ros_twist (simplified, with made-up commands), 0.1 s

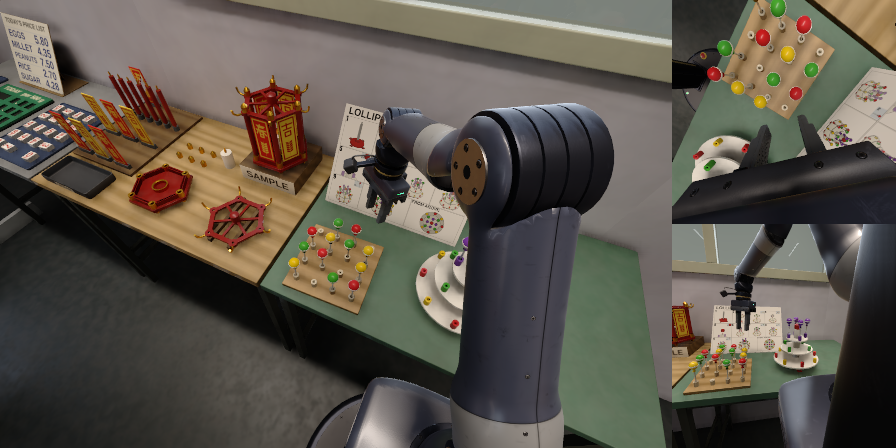R 480 301 186, -11 7 -99, 63 77 -1, 41. Base. Camera 9 186 757, 55 26 -80, 42 -91 0

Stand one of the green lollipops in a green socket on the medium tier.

twist: {linear: {x: -0.017, y: 0.235, z: -0.118}, angular: {x: 0.08, y: 0.09, z: -0.38}}
gripper: {position: 0.041}
cmd_vel: {linear: {x: 0.000, y: 0.000}, angular: {z: 0.00}}
